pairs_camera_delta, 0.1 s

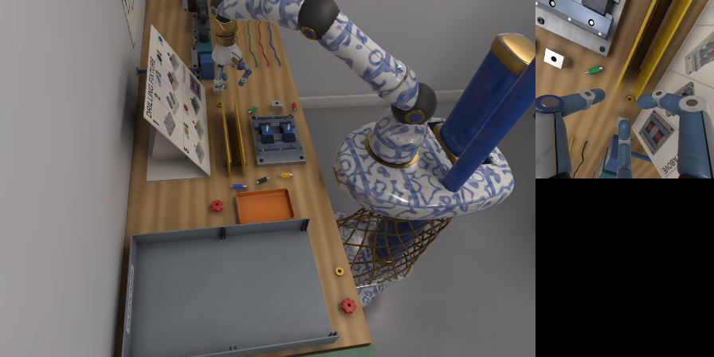R -129 -314 1219, -1 66 76, -100 2 -4, 46, tips 0 -39 140, 24 14 133, -24 13 133. Base. Camera 910, 7 -60 -79

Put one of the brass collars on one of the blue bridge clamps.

position x=-30 y=-4 z=+26 rotation rx=+0.8 ry=-7.5 rz=-8.3 grip=-10 thumb thumb_x=+0 thumb_y=+11 thumb_z=-8 index index_x=-1 index_y=-1 index_z=+0 middle middle_x=+2 middle_y=+0 middle_z=-1
